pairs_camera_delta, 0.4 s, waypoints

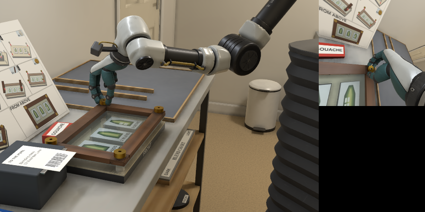R -155 -18 1074, -3 94 35, -73 -26 63, 15, tips 12 31 124, 25 59 124, 5 63 124, -10 42 56, -22 42 51. Base. Camera 434, 3 -94 -35

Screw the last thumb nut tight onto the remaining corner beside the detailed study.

position x=+0 y=+0 z=+1 rotation rx=-0.1 ry=+0.1 rz=+0.1 grip=+12 thumb thumb_x=+0 thumb_y=-8 thumb_z=+0 index index_x=+1 index_y=+9 index_z=+0 middle middle_x=+0 middle_y=+8 middle_z=+0 ring ring_x=+0 ring_y=+0 ring_z=+1 little little_x=+1 little_y=+0 little_z=+0 | base forward=+0 left=+0 turn_left=+0.0
